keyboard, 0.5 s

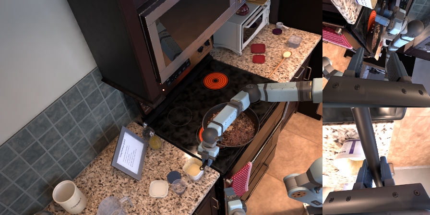R -11 1348 780, -16 95 -26, 86 0 -51, 19. L 68 1281 561, -16 31 94, 2 -95 31, 50. Camera 1450, -14 74 66, 98 18 0

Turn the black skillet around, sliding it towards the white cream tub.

R> d58 s24 q12 z26
